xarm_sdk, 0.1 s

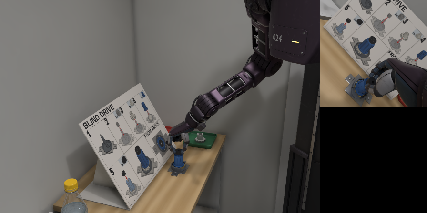R 244 -346 76, 0 -1 -100, 79 -61 1, 17, tips 16 24 104, 20 52 104, 5 56 104, -8 34 53, -18 33 48. Base. Camera 728 666 674, -36 -86 -36, -92 39 -2
arm.set_servo_cartesian([243.6, -345.9, 75.7, 179.5, 0.4, 52.1])
arm.set_gripper_position(179)
arm.move_thumb(15.6, 24.4, 103.8)
arm.move_index(19.8, 52.2, 103.9)
arm.move_middle(4.7, 55.7, 104.2)
arm.move_ring(-8.2, 33.9, 53.1)
arm.move_little(-18.0, 33.2, 47.9)
base.move(0.0, 0.0, 0.0)

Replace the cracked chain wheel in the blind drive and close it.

arm.set_servo_cartesian([243.6, -347.1, 76.5, 179.5, -0.2, 79.1])
arm.set_gripper_position(20)
arm.move_thumb(12.6, 40.4, 98.8)
arm.move_index(19.2, 47.2, 102.1)
arm.move_middle(4.7, 49.5, 101.7)
arm.move_ring(-8.2, 33.9, 51.8)
arm.move_little(-17.1, 34.2, 46.4)
